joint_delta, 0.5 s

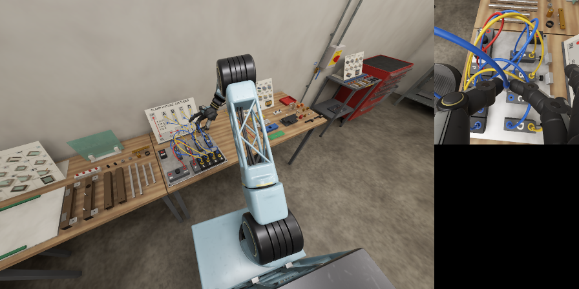R joints 2 50 -9 83 46 75 -46, 781 72 1133, -17 65 -74, 97 23 -2, 6, tips 0 -16 175, 30 96 176, 0 13 177, -30 94 177. Torso joints 686. Base. Head -17 49. Camera 15 179 1835, 63 -19 -75, -30 -96 0

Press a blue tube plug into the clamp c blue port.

R530585526507568425457494t500521490m500467482r500500500 B500500500 E501500
